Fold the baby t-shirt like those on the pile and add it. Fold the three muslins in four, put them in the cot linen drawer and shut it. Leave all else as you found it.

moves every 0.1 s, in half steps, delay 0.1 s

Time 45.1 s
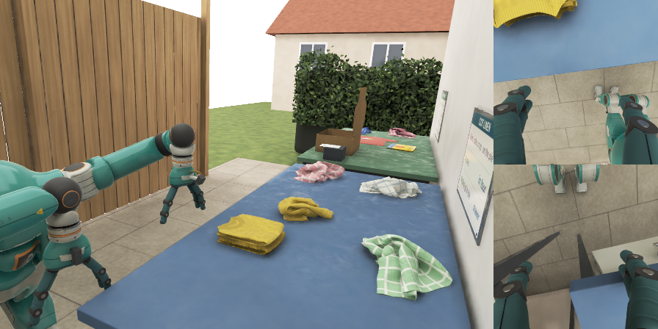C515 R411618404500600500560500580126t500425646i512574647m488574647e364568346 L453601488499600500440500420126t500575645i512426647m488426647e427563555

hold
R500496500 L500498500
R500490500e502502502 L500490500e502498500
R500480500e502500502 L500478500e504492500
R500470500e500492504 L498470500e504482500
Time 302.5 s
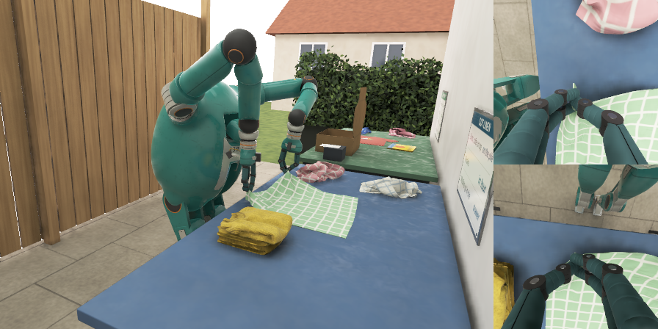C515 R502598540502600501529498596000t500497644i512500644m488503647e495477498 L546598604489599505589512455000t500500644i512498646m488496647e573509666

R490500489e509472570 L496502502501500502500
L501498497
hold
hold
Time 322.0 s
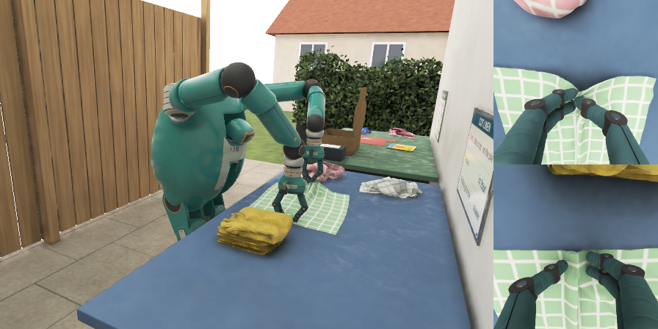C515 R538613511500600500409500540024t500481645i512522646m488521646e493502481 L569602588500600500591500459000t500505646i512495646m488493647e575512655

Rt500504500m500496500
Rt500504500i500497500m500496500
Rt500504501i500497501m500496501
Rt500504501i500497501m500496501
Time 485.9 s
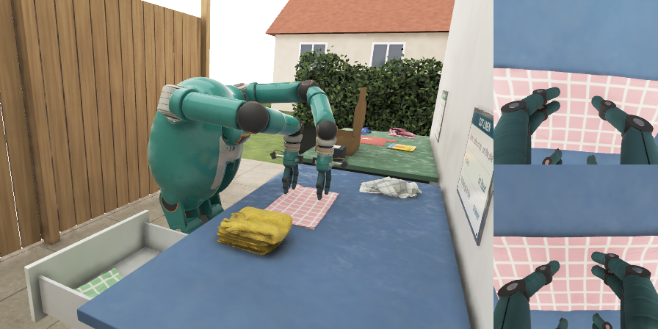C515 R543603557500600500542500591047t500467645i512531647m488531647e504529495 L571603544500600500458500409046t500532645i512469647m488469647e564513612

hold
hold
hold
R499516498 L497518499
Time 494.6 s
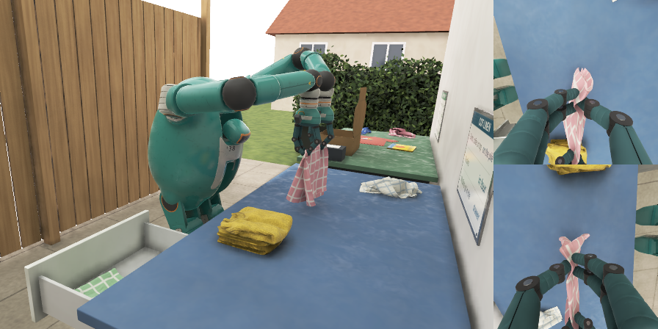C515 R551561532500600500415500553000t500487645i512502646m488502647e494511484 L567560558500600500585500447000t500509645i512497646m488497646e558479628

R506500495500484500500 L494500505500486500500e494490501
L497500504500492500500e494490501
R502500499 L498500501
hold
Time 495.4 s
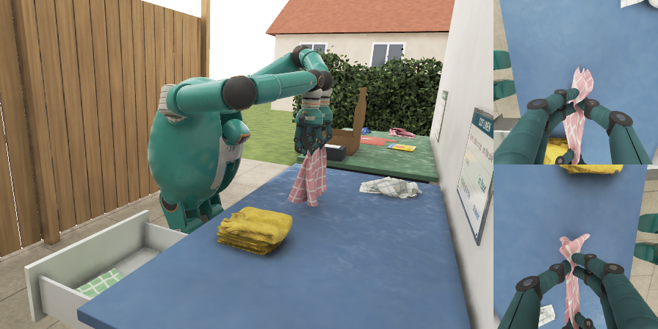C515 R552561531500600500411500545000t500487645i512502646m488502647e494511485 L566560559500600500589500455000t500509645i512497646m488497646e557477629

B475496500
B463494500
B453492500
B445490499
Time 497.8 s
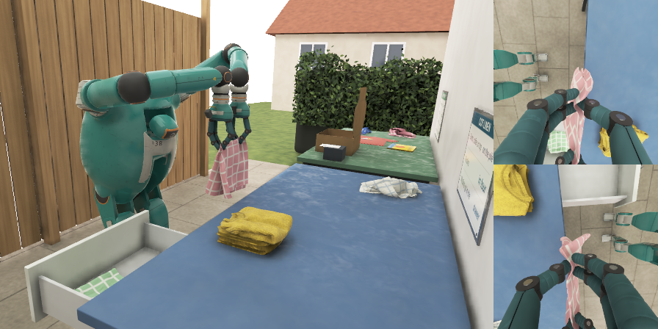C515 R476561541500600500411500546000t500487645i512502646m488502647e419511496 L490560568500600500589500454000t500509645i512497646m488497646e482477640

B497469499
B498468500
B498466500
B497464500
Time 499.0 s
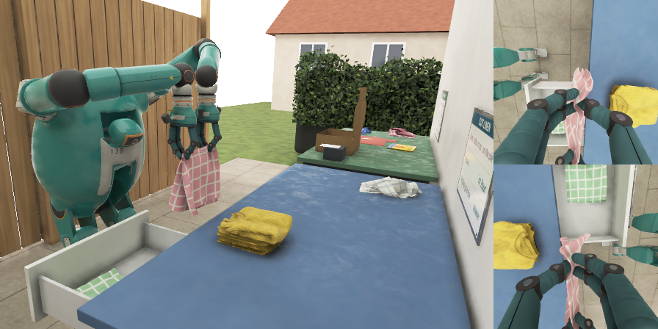C515 R450561500500600500411500546000t500487645i512502646m488502647e393511456 L465560528500600500589500454000t500509645i512497646m488497646e458477600

B497464499
B497467500
B497469500
B497470500
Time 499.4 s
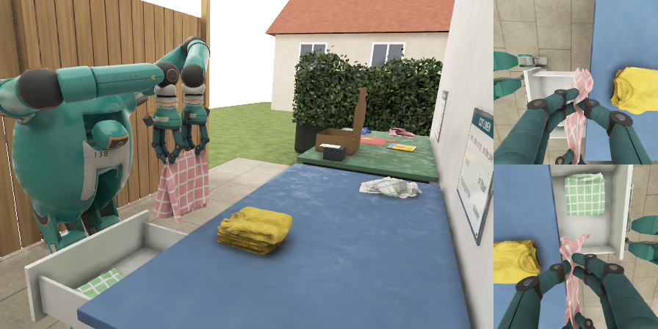C515 R442561487500600500411500546000t500487645i512502646m488502647e385511443 L456560515500600500589500454000t500509645i512497646m488497646e449477586

B498472500
B498475500
B498478499
B498481500
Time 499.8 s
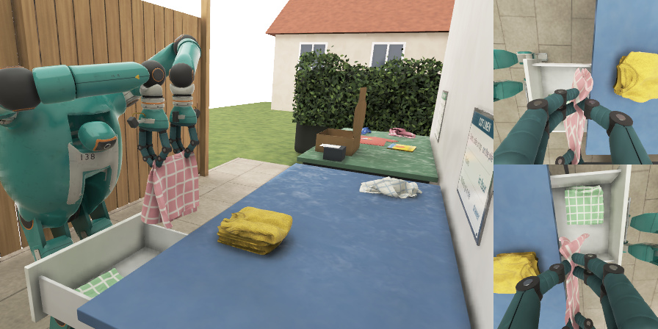C515 R436561477500600500411500546000t500487645i512502646m488502647e378511432 L450560504500600500589500454000t500509645i512497646m488497646e442477576

B499484500
B499487500
B499490500
B499493500
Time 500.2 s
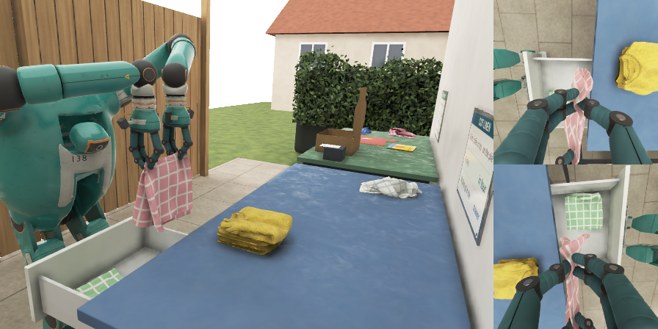C515 R432561471500600500411500546000t500487645i512502646m488502647e373511425 L446560498500600500589500454000t500509645i512497646m488497646e438477569

hold
hold
hold
E500501
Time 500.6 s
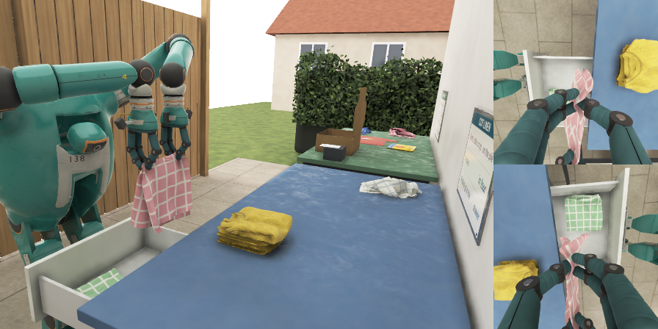C515 R431561471500600500411500546000t500487645i512502646m488502647e373511425 L446560498500600500589500454000t500509645i512497646m488497646e437477568

E500515
E500537
L500500500 E500555
E500555
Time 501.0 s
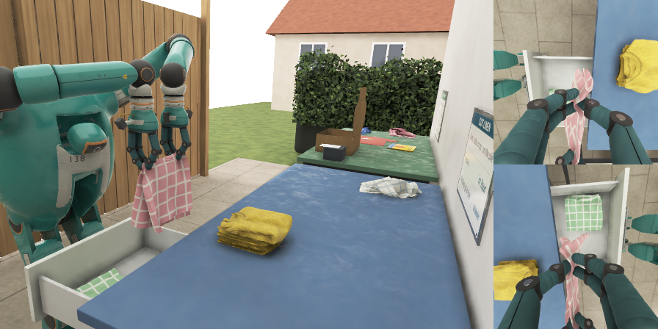C515 R431561471500600500411500546000t500487645i512502646m488502647e373511425 L446560498500600500589500454000t500509645i512497646m488497646e437477568

R500500500
hold
hold
hold
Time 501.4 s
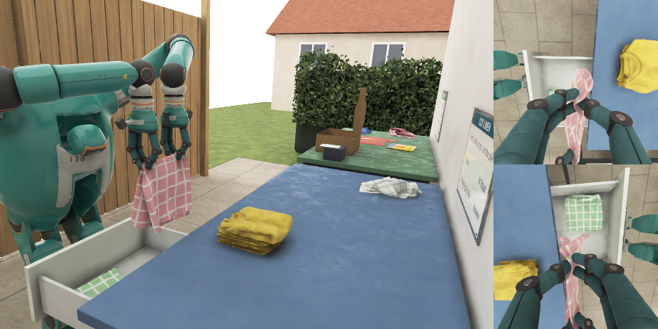C515 R431561471500600500411500546000t500487645i512502646m488502647e373511425 L446560498500600500589500454000t500509645i512497646m488497646e437477568

hold
hold
hold
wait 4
R502512504499500498500 L502510504499500498500
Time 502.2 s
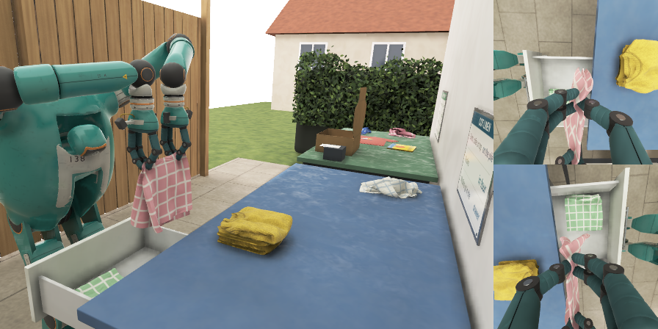C515 R431561471500600500411500546000t500487645i512502646m488502647e373511425 L446560498500600500589500454000t500509645i512497646m488497646e437477568

R504524507498500496500 L504524507497500495500
R507538510496498493500 L507540512496498493500
R508548511495498491500 L507548514495498491500
R508554511494498489500 L509552513494498489500
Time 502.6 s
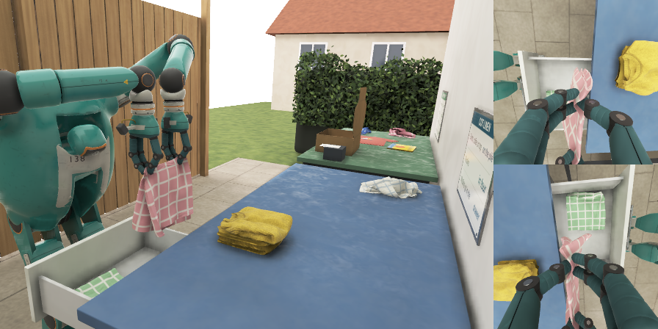C515 R432565472503600499411503546000t500487645i512502646m488502647e373513425 L446565499503600499589497454000t500509645i512497646m488497646e438478569

R509552509494500489500 L508552511494500489500
R509552504494500489500 L506552508495500491500
R507552501494498489500 L506552503495498491500
R508552498494500489500 L507550501494500489500
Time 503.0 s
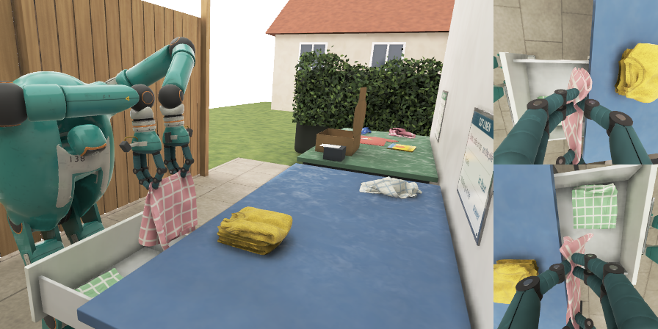C515 R434577474511599495411512545000t500487645i512502645m488502647e374519425 L448577502510599495589488455000t500509645i512497646m488497646e440481569

R509552495494500489500 L508550498494500489500e498508479
R511552494494500489500 L511550494494500489500
R513550491494500489500 L512550493494500489500
R515552490495500491500 L517552493494500489500
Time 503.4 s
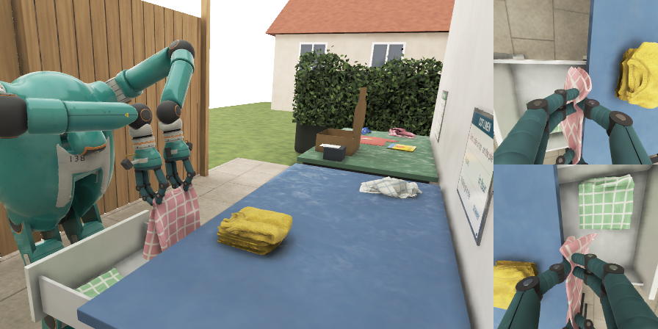C515 R437590473520598490413522543000t500487645i512502645m488502647e374526425 L451589501519598490587478456000t500509645i512497646m488497646e440484563

R519550488494500489500 L520550492494500489500
R520550487494502489500 L521550489494500489500e513540482
R522548486494502489500e505520504 L521546489494500489500e517544489
R519540488495500491500 L519538490495500491500
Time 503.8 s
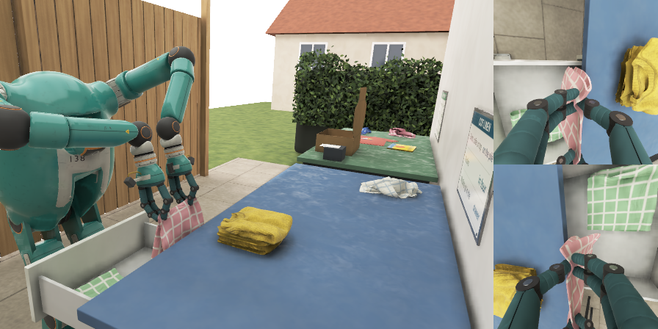C515 R441601471527595487415530543000t500487645i512502645m488502647e375532426 L455601499526595486585470457000t500509645i512497646m488497646e442493559

R514524493496500493500 L516524492496500493500
R506514495 L509514495
hold
hold
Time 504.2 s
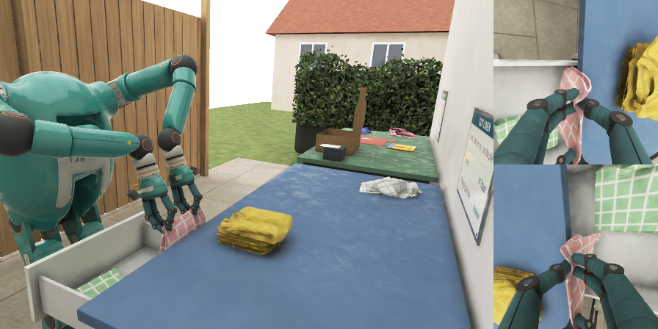C515 R444606470530594485416534542000t500487645i512502645m488502647e375534426 L457606497530594485584466458000t500509645i512497646m488497646e443496557

hold
hold
hold
hold
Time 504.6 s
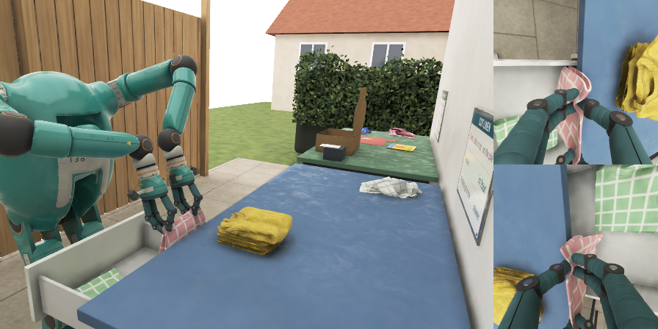C515 R444606470530594485416534542000t500487645i512502645m488502647e375534426 L457606497530594484584466458000t500509645i512497646m488497646e443496557

hold
hold
hold
hold
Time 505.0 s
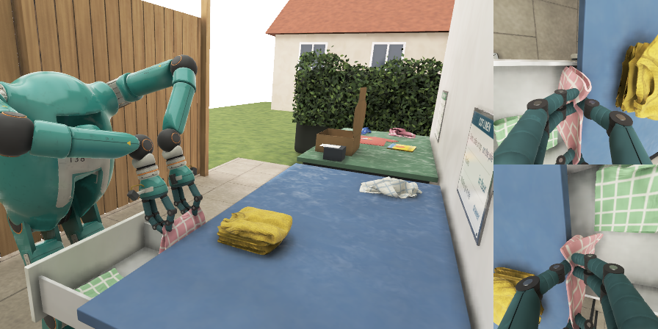C515 R444606470530594485416534542000t500487645i512502645m488502647e375534426 L457606497530594484584466458000t500509645i512497646m488497646e443496557

hold
hold
hold
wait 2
R495504503501500502500 L494504505
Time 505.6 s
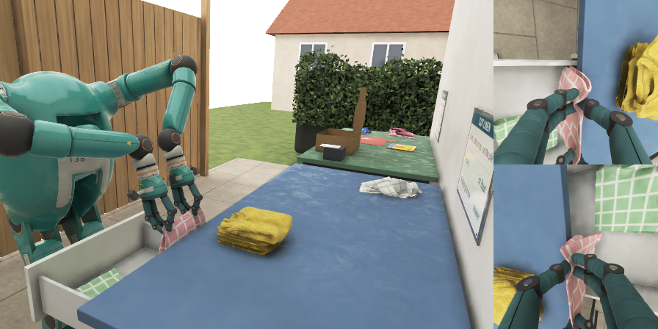C515 R444606469530594485416534542000t500487645i512502645m488502647e375534426 L457606497530594484584466458000t500509645i512497646m488497646e443496557

R488508507 L487508509501500502500
R479514511502500504500 L479514511502500504500
R471518513503500505500 L473518514503500505500
R469522514503500505500 L470522516503500505500
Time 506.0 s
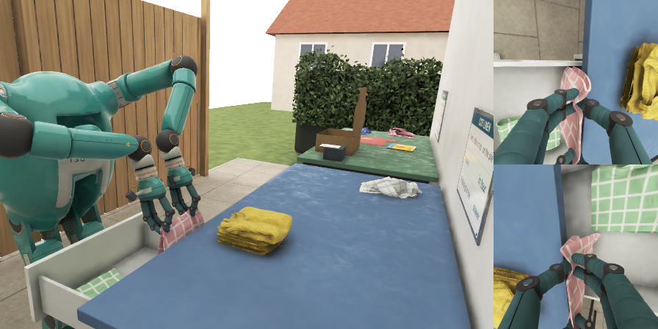C515 R441608471529595486415532542000t500487645i512502645m488502647e375535426 L455607499529595485585467458000t500509645i512497646m488497646e443496557

R469522514503500505500 L470524516503500505500
R469526514504500507500 L470526516504500507500e500510491
R469530514504500507500 L470528516504500507500
R467532515504500507500 L468532517504500507500
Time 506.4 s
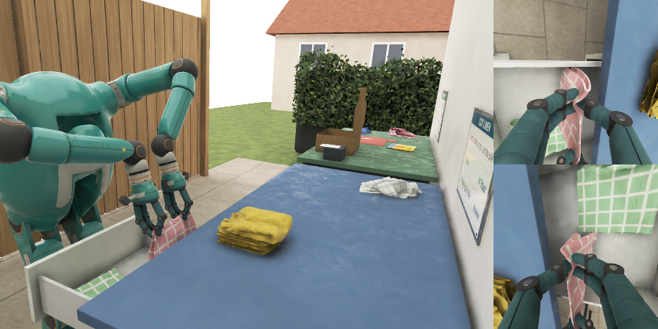C515 R434613474525596488414528543000t500487645i512502645m488502647e373538426 L448612502525596487586472457000t500509645i512497646m488497646e444498556

R468534517504500507500 L467536519504498507500
R466538518502500508500 L466538518504500507500
R467538515502502508500 L468538517505500509500
R467540515505502509500 L468540517505500509500
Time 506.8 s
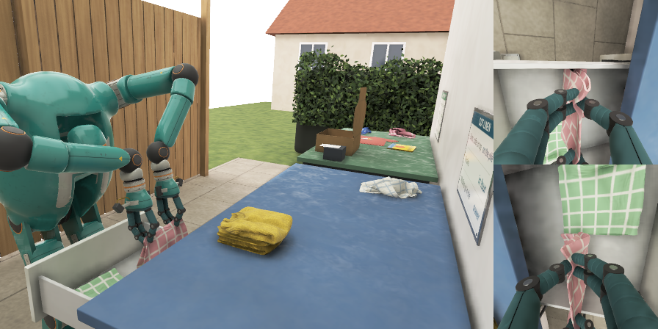C515 R426621479519598490412521543000t500487645i512502645m488502647e372544426 L439621506519598490587479456000t500509645i512497646m488497646e445505555

R467540515504500507500 L468540517504500507500e501528488
R467542515504500507500 L468540517504500507500e498528488
R470540516504500507500 L469542518504500507500e500532491
R469540514504500507500 L471542518504500507500
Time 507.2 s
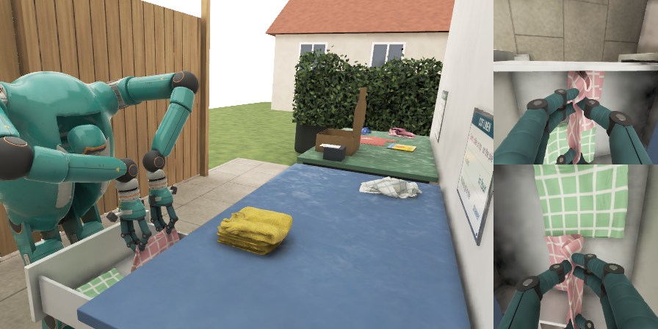C515 R419630482513599493412515544000t500487645i512502645m488502647e371550427 L432629510513599493588485456000t500509645i512497646m488497646e445512553

R469540514504500507500 L470542516504500507500
R473538512504500507500 L473538514504500507500e507542505
R476536510504500507500 L475536513504500507500e510546515
R479534511505500509500 L480534513504498507500e506542511
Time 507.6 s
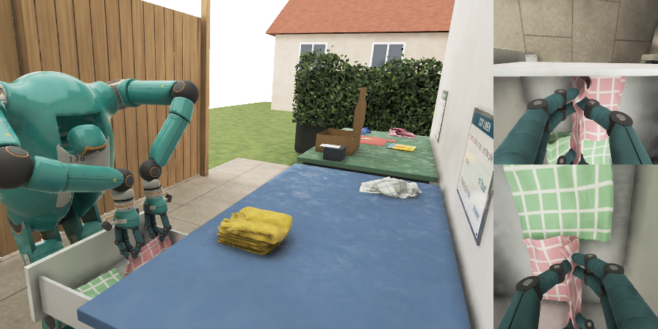C515 R412639485508600496411509544000t500487645i512502645m488502647e370555429 L426638513507600496589492455000t500509645i512497646m488497646e446521553

R481530510504500507500 L483530511504500507500
R481528508504500507500 L482528509504500507500
R485524506504500507500 L484526508504500507500
R489518506503500505500 L490518507503500505500
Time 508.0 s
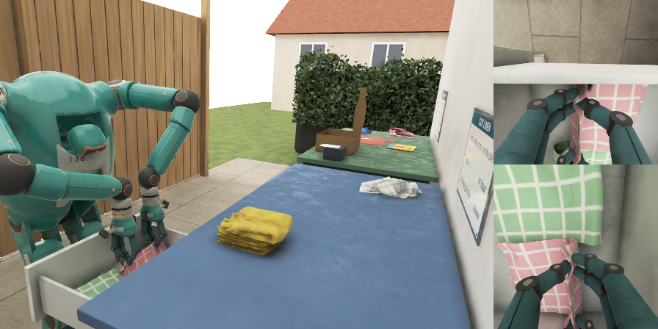C515 R408644487503600499410503544000t500487645i512502645m488502647e369558430 L422644515503600498589497455000t500509645i512497646m488497646e446526553

R493512504 L496512505
R496506500501500502500 L499506503
R499502498
hold
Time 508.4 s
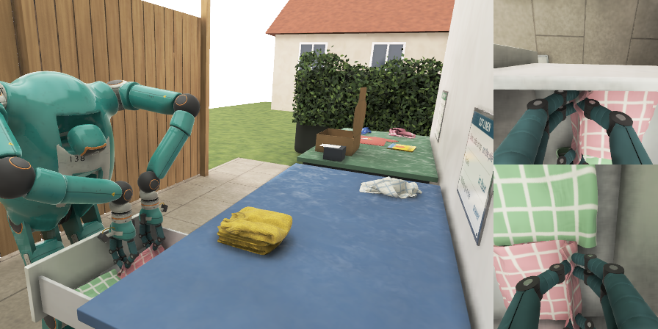C515 R406647488500600500410500544000t500487645i512502645m488502647e368560430 L420647516500600499589500455000t500509645i512497646m488497646e446528553

hold
R500500500t500524487 Lt500478488i500517491
R498500501t500517491i500492495m500490493 L499500503t500486492i500509494m500509494
R496500502t500502497i500507499m500506498 L497500504t500501498i500494499m500494499
Rt500492500i500517501m500517500 Lt500512501i500483501m500483501
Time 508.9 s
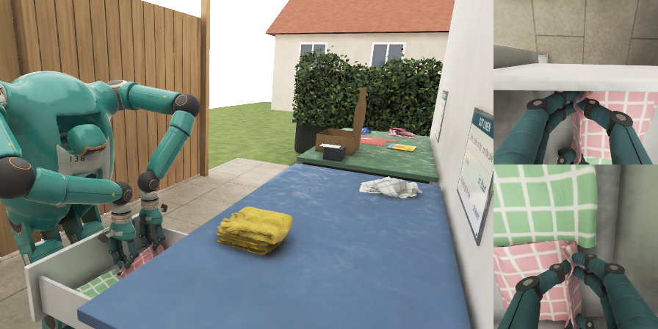C515 R406647488500600500410500544000t500487645i512503645m488502646e368560430 L420647516500600500589500455000t500509644i512497646m488496646e446528553

R498498501t500489501i500518502m500520501 L498500501t500514501i500482501m500482501
R496498502i500515502 L496500500t500512502i500485501
Rt500496501i500507501m500507501 Lt500505501i500494501m500494501
R498500501i500502500m500502500 L496498502i500498500m500498500
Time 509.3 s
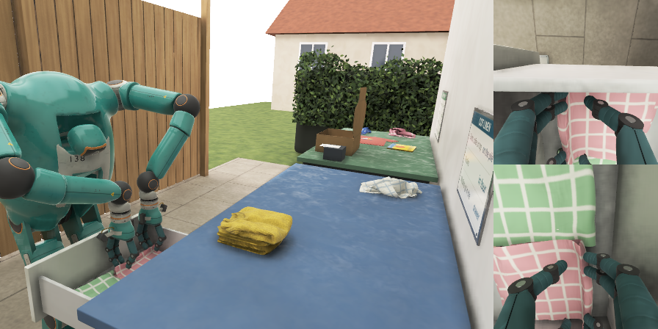C515 R405647489500600500410500544025t500478645i512521647m488521647e368560430 L419647516500600500589500455025t500522645i512479646m488479646e446529553

R498500501 L496500502501500502500
R496500502 L498500501
R496500502 L498500501
L496498502
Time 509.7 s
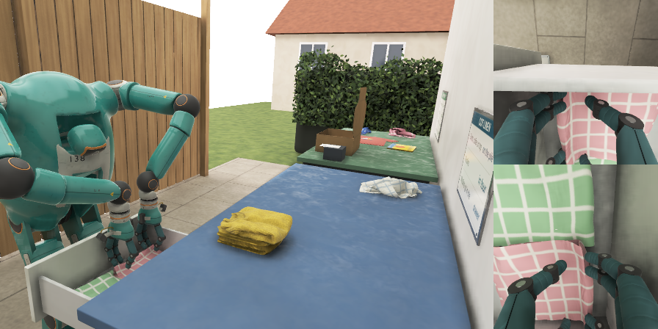C515 R405647489500600500410500544026t500478646i512521647m488521647e368560430 L419647517499600500589500455027t500522646i512479646m488479646e446529554

R498490501 L498490501
R498478501 L500478500
R500464500 L500464500
R500456500 L500456500e503458501
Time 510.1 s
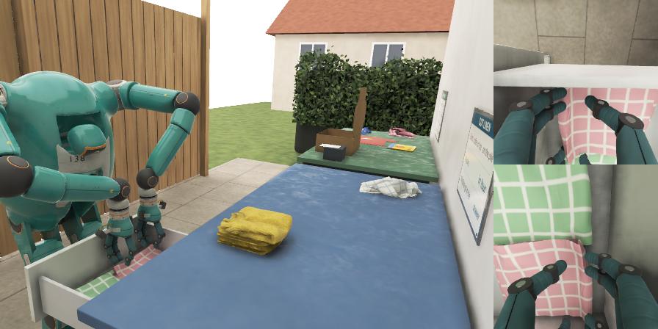C515 R404644489500600500410500544026t500478646i512521647m488521647e368559430 L418643517500600500589500455027t500522646i512479646m488479646e446527554

R501450502 L499450498
R500448500 L497448499
R500444500 L500444500
R500444500 L501446502
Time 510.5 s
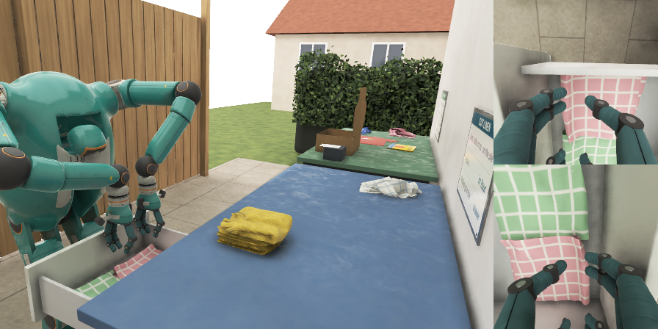C515 R404633489500600500410500544026t500478646i512521647m488521647e369553427 L418632517500600500589500455027t500522646i512479646m488479646e447517555

R499444498 L501444502e498450513
R497440495 L505442504e496446518
R494436485 L511438512500498500500
R493434474 L520434521
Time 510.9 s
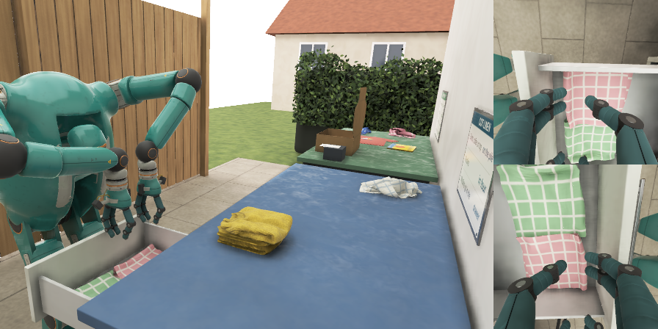C515 R404620488500600500410500544026t500478646i512521647m488521647e369546424 L419619518500600500589500455027t500522646i512479646m488479646e447507559

R490434464 L527436531
R489434458 L533436532
R490438455 L535440532
R489444454 L536444531
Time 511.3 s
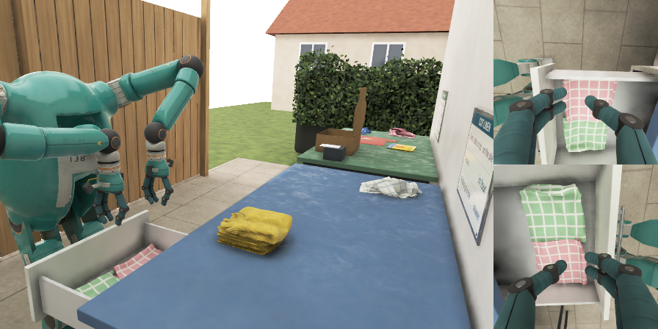C515 R402603478500600500410500545026t500478646i512521647m488521647e362533416 L427603525500600499590500455027t500522646i512479646m488479646e447493575

R495448451 L541448531
R500452448 L545452530e490470559
R506456443 L552458529
R509460439 L555462528
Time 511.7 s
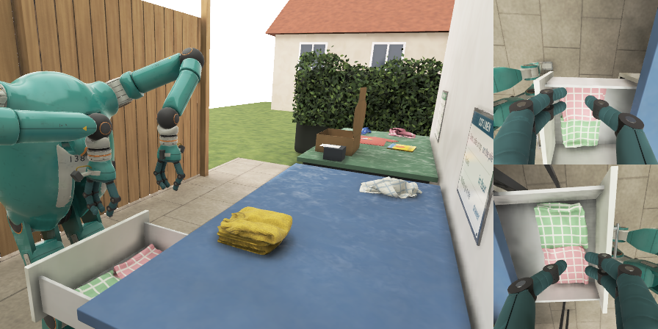C515 R401593467500600500410500544026t500478646i512521647m488521647e354525410 L437593532500600499589500455027t500522646i512479646m488479646e445487589

R508470446 L548470522
R506480463 L535480515
R503492480 L520490508
R501498493 L505496502
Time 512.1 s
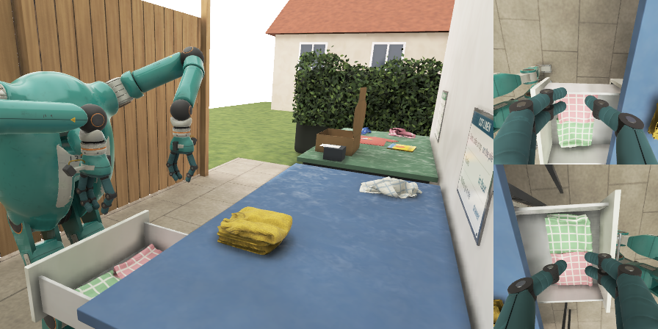C515 R403588458500600500410500544026t500478646i512521647m488521647e348522408 L445588535500600499589500455027t500522646i512479646m488479646e444486596

hold
R500500500
hold
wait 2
B500502500
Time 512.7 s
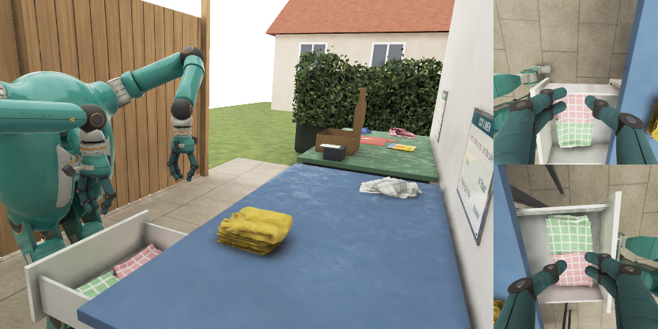C515 R403588458500600500410500545026t500478646i512521647m488521647e348522408 L444588535500600499589500455027t500522646i512479646m488479646e444486596

B500505500
B501509500
B501512501
B501514501
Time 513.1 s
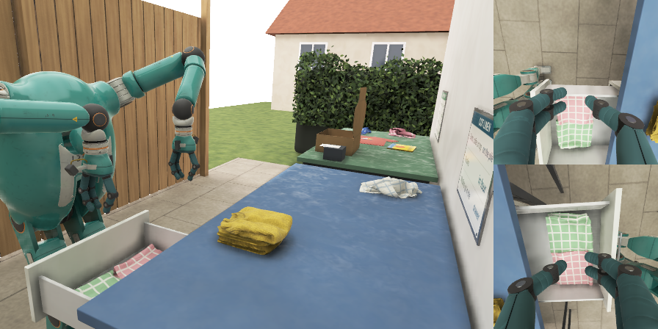C515 R404588460500600500410500544026t500478646i512521647m488521647e349522410 L446588537500600500589500455027t500522646i512479646m488479646e445486598

B501517500
B502520500
B502522501
B502524501
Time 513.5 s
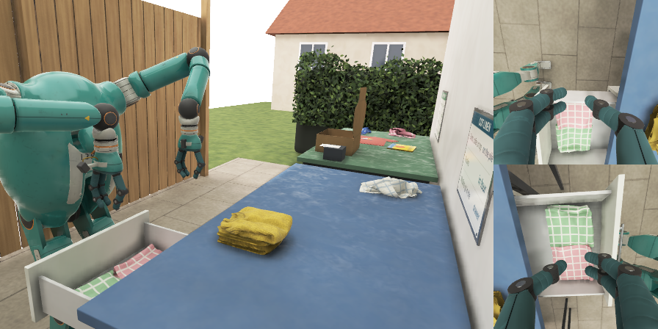C515 R409588468500600500410500544026t500478646i512521647m488521647e355522418 L451588545500600499589500455027t500522646i512479646m488479646e450486607

B502526501
B502528501
B502530501
B502532501
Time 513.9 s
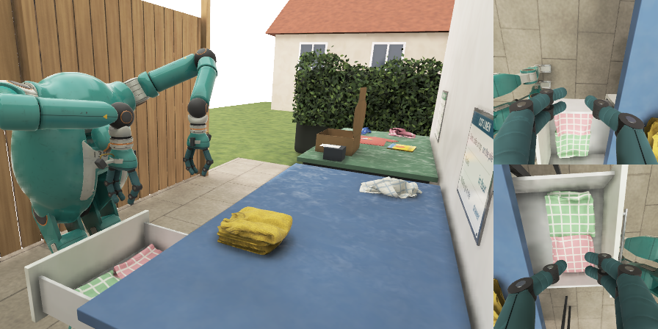C515 R416588479500600500410500544026t500478646i512521647m488521647e362522428 L457588556500600500590500456027t500522646i512479646m488479646e457486617

B502534501
B503536501
B503536501
B503537502
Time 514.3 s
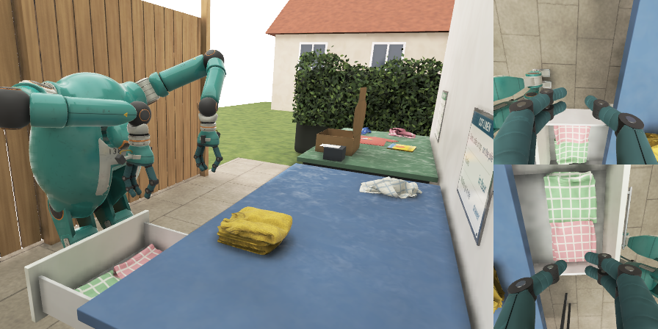C515 R424588493500600500410500544026t500478646i512521647m488521647e370522442 L466588570500600499590500456027t500522646i512479646m488479646e465486631

B503538502
B503539501
B503539501
B503539501
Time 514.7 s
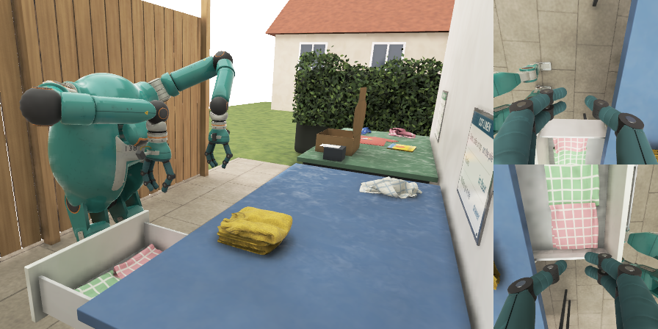C515 R433588506500600500410500543026t500478646i512521647m488521647e378522453 L473588583500600499590500456027t500522646i512479646m488479646e471486642

B503539502
B503539502
B503538501
B503538501
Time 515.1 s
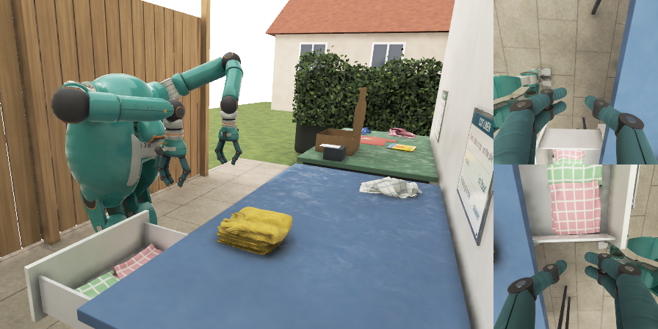C515 R443588522500600500410500543026t500478646i512521647m488521647e390522471 L483588600500600499590500457027t500522646i512479646m488479646e482486661

B502537501
B502536501
B503534501
B503532501
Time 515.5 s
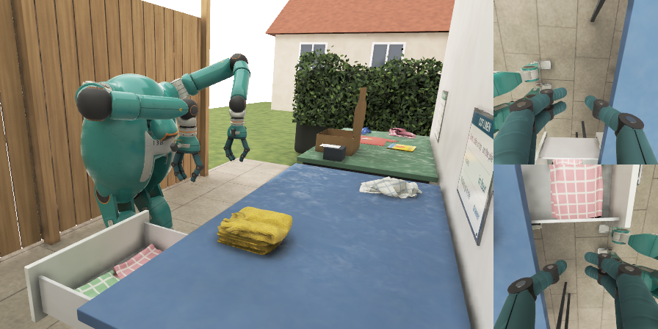C515 R450588535500600500410500543026t500478646i512521647m488521647e396522482 L491588613500600499590500457027t500522646i512479646m488479646e488486672

B502531501
B502529501
B502527501
B502525501
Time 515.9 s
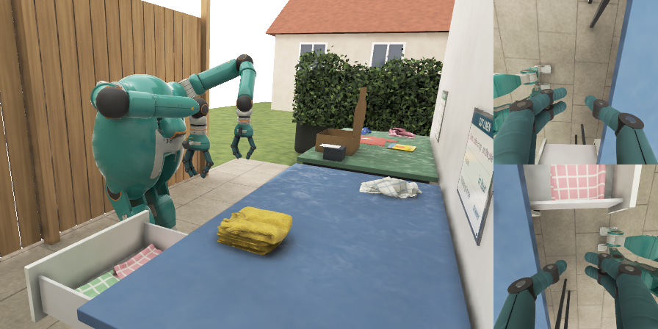C515 R458588547500600500409500542026t500478646i512521647m488521647e404522494 L498588625500600499590500457027t500522646i512479646m488479646e495486684

B502523501
B502521501
R500500500 B501518501
B501515501
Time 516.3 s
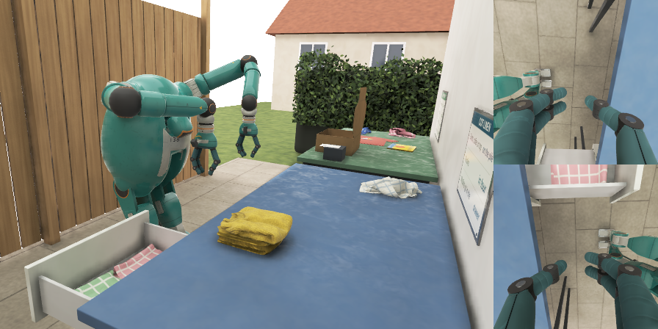C515 R463588555500600500409500542026t500478646i512521647m488521647e409522502 L503588633500600499591500458027t500522646i512479646m488479646e500486693

B501512500
B501509500
B500506500
B500504500
